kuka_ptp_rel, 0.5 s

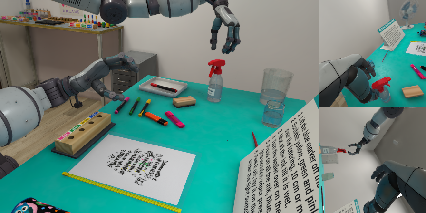R joints 59 15 -86 105 -79 -69 52, 608 210 178, 99 -10 -8, 13 64 76, 83, tips 21 6 153, 33 109 155, 9 110 155. L joints 83 45 -15 44 72 -89 -48, 832 624 235, -10 -16 -98, -85 53 0, 44, tips 21 -26 153, 34 -90 154, 9 -90 155. Torso joints 468. Base. Camera 961 -458 450, -30 85 -43, 93 35 4

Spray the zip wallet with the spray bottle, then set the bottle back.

R: PTP_REL {A1 0.02, A2 0.03, A3 0.03, A4 -0.05, A5 0.04, A6 0.03, A7 0.09}
R: GRIP(83.8)
L: PTP_REL {A1 2.34, A2 -0.89, A3 -0.63, A4 -3.83, A5 -0.50, A6 -0.40, A7 -2.42}
L: GRIP(44.0)
